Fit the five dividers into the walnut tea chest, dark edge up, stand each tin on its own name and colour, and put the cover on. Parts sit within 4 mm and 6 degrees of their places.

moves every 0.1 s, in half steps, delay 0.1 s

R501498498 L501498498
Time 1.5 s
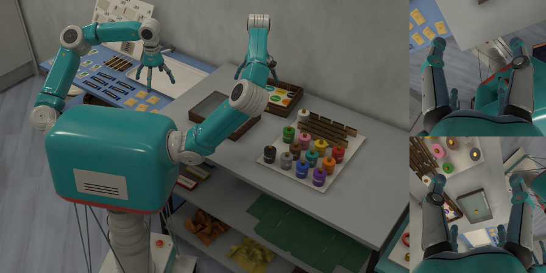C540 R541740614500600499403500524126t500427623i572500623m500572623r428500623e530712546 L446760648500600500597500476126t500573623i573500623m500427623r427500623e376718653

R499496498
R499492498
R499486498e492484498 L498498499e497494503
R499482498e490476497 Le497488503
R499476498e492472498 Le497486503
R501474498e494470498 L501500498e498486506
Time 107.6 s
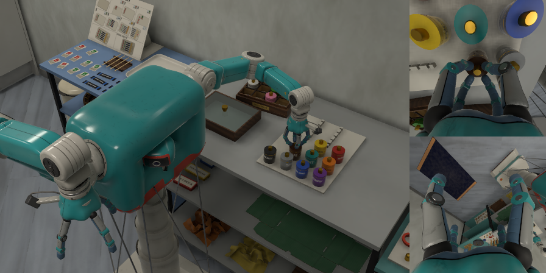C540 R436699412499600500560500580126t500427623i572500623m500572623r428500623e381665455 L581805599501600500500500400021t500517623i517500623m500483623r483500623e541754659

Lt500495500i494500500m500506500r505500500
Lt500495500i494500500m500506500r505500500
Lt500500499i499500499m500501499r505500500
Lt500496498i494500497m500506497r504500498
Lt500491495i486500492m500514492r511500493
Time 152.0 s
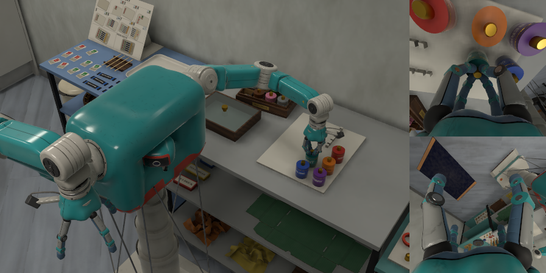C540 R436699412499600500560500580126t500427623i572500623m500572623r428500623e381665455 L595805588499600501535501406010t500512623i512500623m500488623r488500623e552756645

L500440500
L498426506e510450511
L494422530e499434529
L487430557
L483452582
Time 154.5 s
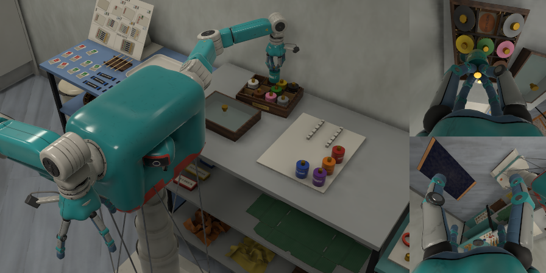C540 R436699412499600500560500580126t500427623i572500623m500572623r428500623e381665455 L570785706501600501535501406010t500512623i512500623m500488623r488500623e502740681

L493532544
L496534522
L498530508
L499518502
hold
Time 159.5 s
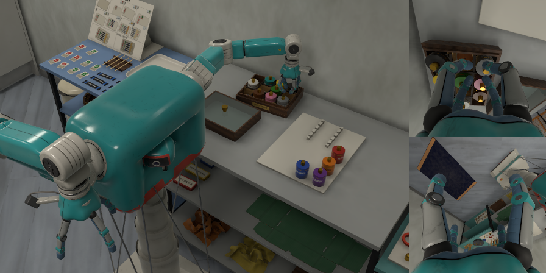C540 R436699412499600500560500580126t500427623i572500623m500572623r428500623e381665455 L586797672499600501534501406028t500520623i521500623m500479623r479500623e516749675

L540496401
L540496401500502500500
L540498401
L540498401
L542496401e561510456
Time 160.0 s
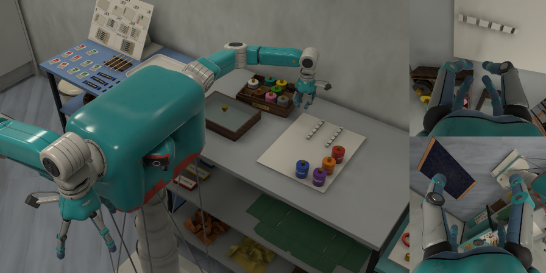C540 R436699412499600500560500580126t500427623i572500623m500572623r428500623e381665455 L597797646499600501533501406028t500520623i521500623m500479623r479500623e531748667

L542496401498502499500e563514448
L540498401e562514444
L540498401e560518437
L540498403
L539496405
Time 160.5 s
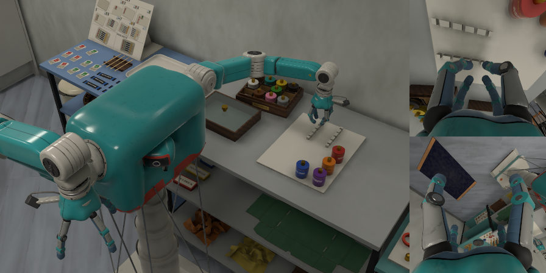C540 R436699412499600500560500580126t500427623i572500623m500572623r428500623e381665455 L609797619499600500532501405028t500520623i521500623m500479623r479500623e548753652

L535498412501502498500
L531498421
L525498434
L520498445
L517500459
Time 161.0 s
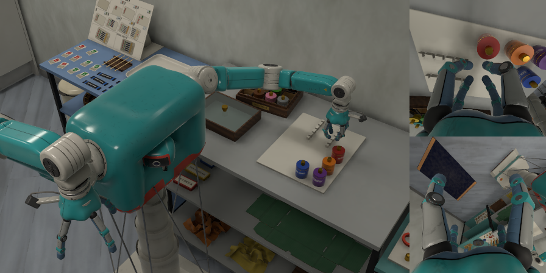C540 R436699412499600500560500580126t500427623i572500623m500572623r428500623e381665455 L618797598500600501531501405028t500520623i521500623m500479623r479500623e559754635

L512502470
L506502483
L502498494
hold
hold
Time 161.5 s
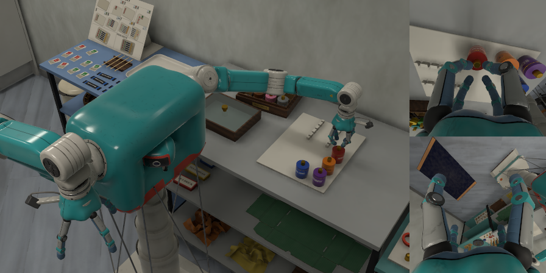C540 R436699412499600500560500580126t500427623i572500623m500572623r428500623e381665455 L621798593500600501531501405028t500520623i521500623m500479623r479500623e561755631

hold
L500500500
L499510502
L499522502e497516495
L499528502
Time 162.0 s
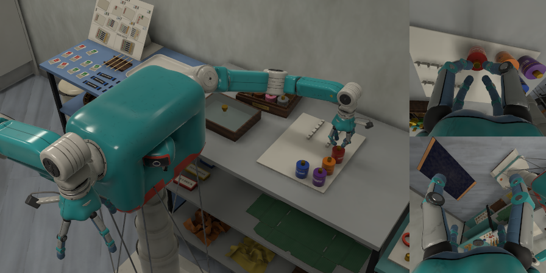C540 R436699412499600500560500580126t500427623i572500623m500572623r428500623e381665455 L621799593500600501531501405028t500520623i521500623m500479623r479500623e560756631

L499526502t500495500i496500500m500504500r504500500
L499520502t500494500r505500500
L500514500t500494500i495500500m500505500r505500500
Lt500494500i495500500m500505500r506500500
Lt500494500i495500500m500505500r505500500
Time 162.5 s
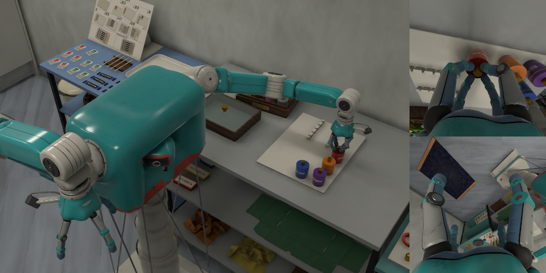C540 R436699412499600500560500580126t500427623i572500623m500572623r428500623e381665455 L621805593500600501531501405018t500514624i516500623m500483623r484500623e560758630

Lt500499500i495500500m500505500r506500500
Lt500500499i495500500m500501500r506500500
Lt500495497i495500497m500505497r505500497
Lt500488495i488500494m500512494r512500493
Lt500484492i481500488m500519489r518500488
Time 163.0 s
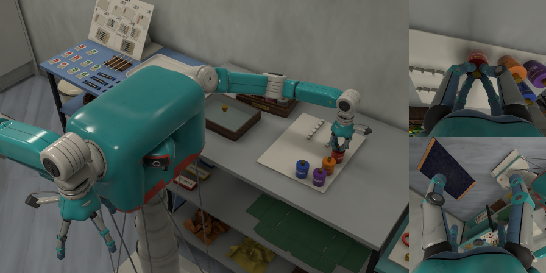C540 R436699412499600500560500580126t500427623i572500623m500572623r428500623e381665455 L621805593500600501531501405013t500512623i513500624m500486623r488500624e560758630

Lt500485492i480500488m500520488r519500488
L498496501
L498482501m500520488
L500464500
L500444500
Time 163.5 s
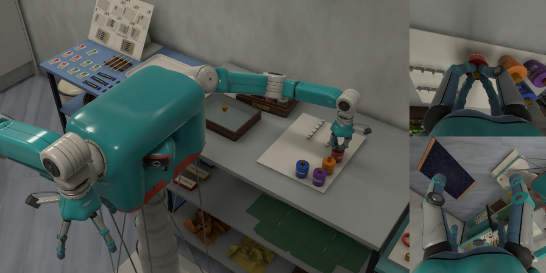C540 R436699412499600500560500580126t500427623i572500623m500572623r428500623e381665455 L621803593500600501531501405010t500510623i513500623m500486623r489500623e560757631

L497430503e509456515
L491422520e504438534
L481422541e492430554
L466446568e472438575
L456470590e455448587
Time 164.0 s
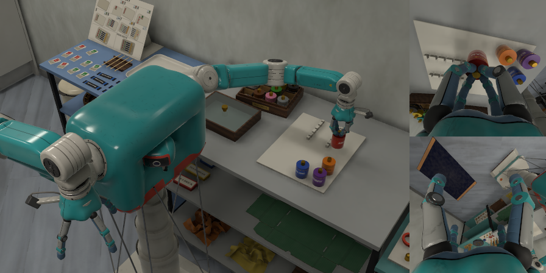C540 R436699412499600500560500580126t500427623i572500623m500572623r428500623e381665455 L619787597500600501531501405010t500510623i513500623m500486623r489500623e560745638

L452484597e442452588
L452492597e441458578
L453496593e439474567
L456496592e437494560
L455500594e436502556
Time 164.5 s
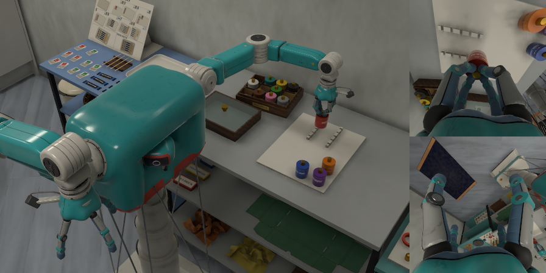C540 R436698412499600500560500580126t500427623i572500623m500572623r428500623e381664455 L605783624500600501531500405010t500510623i513500623m500486623r489500623e542734662

L452500597e433504553
L452496599e427510549
L451496601i480500487m501520488
L451498601
L452500599
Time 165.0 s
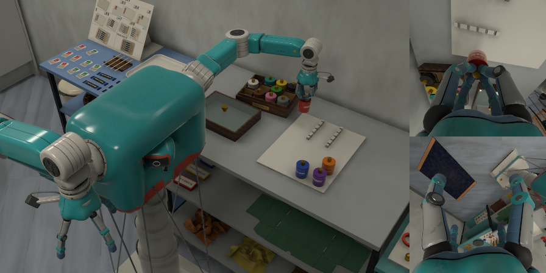C540 R436698412499600500560500580126t500427623i572500623m500572623r428500623e381665455 L593783647500600500531500405010t500510623i513500623m500486623r489500623e526736673

L452500597
L452498597m501520488
L452498597m501520488
L454498598m501520488
L452498597m501520488
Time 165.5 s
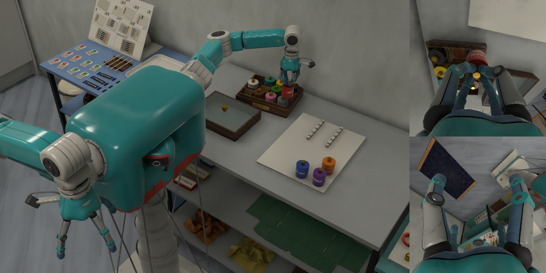C540 R436699412499600500560500580126t500427623i572500623m500572623r428500623e381665455 L579783675500600500531501405010t500510623i513500623m500486623r489500623e506741680

L452498597m501520488
L452500597i480499487m501520488e459508506
L454500598i480499487m502520488r517499489e468512502
L455502596i480499487m502520488r517499489
L456504592501500498500i480499487m502520488r517499489
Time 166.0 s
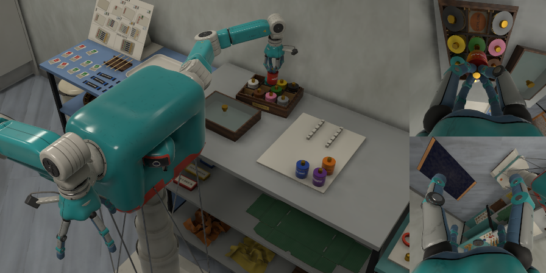C540 R436698412499600500560500580126t500427623i572500623m500572623r428500623e381665455 L566783702499600500531501405010t500510623i513500623m500486623r489500623e497741681

L460510583i480499487m502520488r517499489
L465514572i480499488m502520489r517499490
L476524552i480499488m502520489r517499490
L486532531t501487492i480499487m502520488r517499489
L492532514i480499487m502520488r517499489
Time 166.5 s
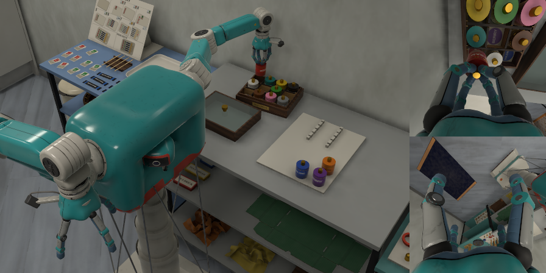C540 R436699412499600500560500580126t500427623i572500623m500572623r428500623e381665455 L556788720500600501531501405010t500510623i513500623m500486623r489500623e495741682

L497528505i480499487m502520488r517499489
L500516500i480499488m502520489r517499490
L500504500i480499488m502520489r517499490
Li480499487m502520488r517499490
Lt501487493i480499487m502520488r517499490
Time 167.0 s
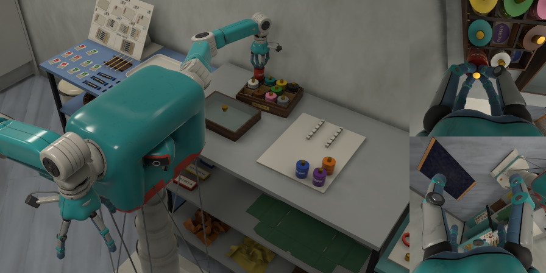C540 R436699412499600500560500580126t500427623i572500623m500572623r428500623e381665455 L556793721500600501531501405010t500510623i512500623m500486623r489500623e495743681

Lt501487493i480499487m502520488r517499490
Lt501487493i480499487m502520488r517499490
Lt501487493i480499487m502520488r517499490
Lt501487493i480499487m502520488r517499490
Li480499487m502520488r517499489
L501500498i480499487m502520488r517499489
L499502496i480499487m502520488r517499490
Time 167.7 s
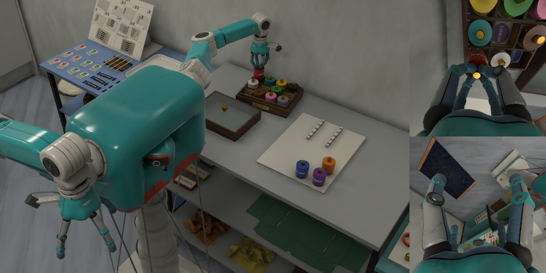C540 R436699412499600500560500580126t500427623i572500623m500572623r428500623e381665455 L556793721500600501531501405010t500510623i512500623m500486623r489500623e495743681

L499504498501500498500i480499487m502520488r517499490
L500508500i480499487m502520488r517499490
L500510500i480499487m502520488r517499490
L500510500i480499487m503520488r517499490
L500508500i480499487m503520488r517499490
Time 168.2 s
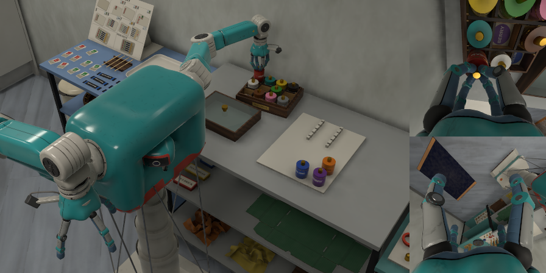C540 R436699412499600500560500580126t500427623i572500623m500572623r428500623e381665455 L556796721501600501531501405010t500510623i512500623m500486623r489500623e494744681

L500508500i480499487m503520488r517499490
L500510500i480499487m503520488r517499490
L498510499t501487493i480499487m503520488r517499490
L498510499t501487493i479499487m503520488r517499490
L500508500t501487493i479499487m503520488r517499490
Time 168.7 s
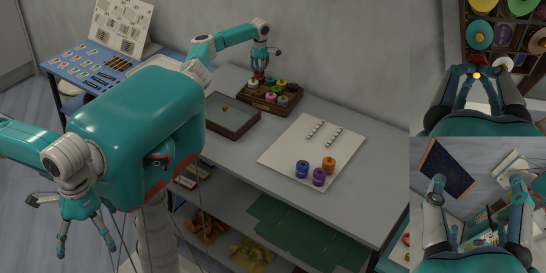C540 R436699412499600500560500580126t500427623i572500623m500572623r428500623e381665455 L556799721501600501531501405010t500510623i512500623m500486623r489500623e494746681

L500508500t501487493i479499487m503520488r517499490
L500508500t501487493i480499487m503520488r517499490
L500510500t501487493i479499487m503520488r517498490
L500510500t501487492i479499486m503520488r517498490
L501510498t501487492i479499486m503520488r517498490
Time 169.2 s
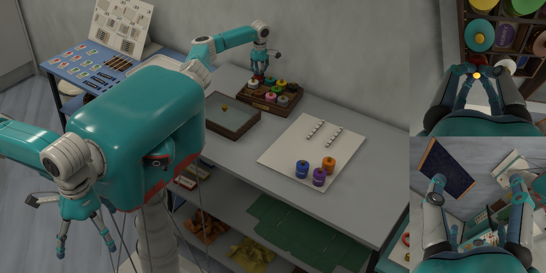C540 R436699412499600500560500580126t500427623i572500623m500572623r428500623e381665455 L556802721501600501531501405010t500510623i512500623m500486623r489500623e495747681

L500508500t501487493i479499487m503520488r517498490e503512497
L500506500t501487493i480499487m503520488r517498490
L500504500t501487493i480498487m503520488r517498490
Lt501487493i480498487m503520488r517498490
Lt501487493i479498487m503520488r517498490
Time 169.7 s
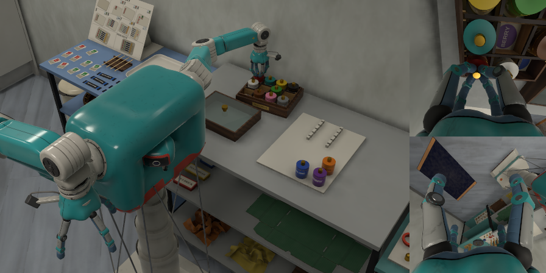C540 R436699412499600500560500580126t500427623i572500623m500572623r428500623e381665455 L556804721501600501531501405011t500510623i513500623m500486623r489500623e495749680

Lt501487493i479498487m503520488r516498490
Lt501491495i486499492m502514493r511499494
Lt500498499i497500499m500503499r503500499
L500496500t500501500i501500500m500499500r499500500
Lt500502500i502500500m500498500r498500500
L500492500t500503499i503500499m500497499r497500499
L499484498t500507500i505500500m500495500r495500500
L501476490t500508500i507500500m500493500r493500500
L504474476i504500500m500496500
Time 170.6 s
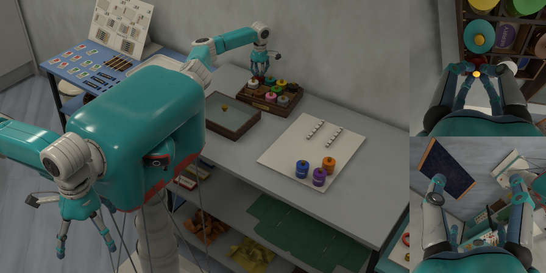C540 R436699412499600500560500580126t500427623i572500623m500572623r428500623e381665455 L556802720501600501531501405022t500516623i518500623m500481623r484500623e494748680

L507476458m500499500
L509480440
L513484425499502502500
L515488411e490514497
L517492401e493518496
